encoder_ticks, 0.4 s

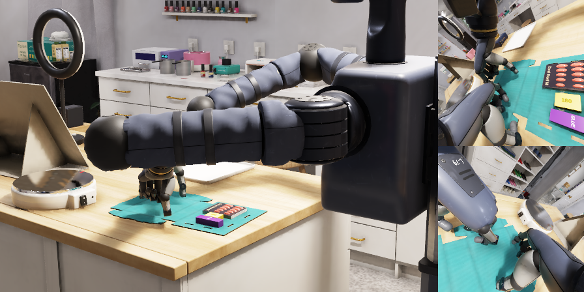R joints 98 21 -114 84 81 -38 33, 618 -7 32, -2 -1 -100, 78 62 -2, 56, tips 15 -2 124, 15 96 125, 6 44 75, -10 40 66, -22 39 59. L joints 88 42 -102 109 59 -44 39, 539 73 20, 4 -3 -100, -75 66 -5, 27, tips 16 -18 106, 16 -76 107, 6 -44 74, -10 -40 66, -22 -39 60. Torso joints 672. Base. Camera -500 1237 538, 59 -78 -23, -80 -60 -2
3166,2284,753,3001,2966,1615,2424,56,15,-2,124,15,96,125,6,44,75,-10,40,66,-22,39,59,3045,2526,888,3284,2722,1552,2494,27,16,-18,106,16,-76,107,6,-44,74,-10,-40,66,-22,-39,60,672,0,0,2048

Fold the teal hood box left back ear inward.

3166,2284,753,3001,2966,1615,2424,41,15,10,125,15,84,126,6,44,71,-10,40,63,-21,40,57,3045,2526,888,3284,2722,1552,2494,27,16,-18,106,16,-76,107,6,-44,74,-10,-40,66,-21,-39,60,672,0,0,2048
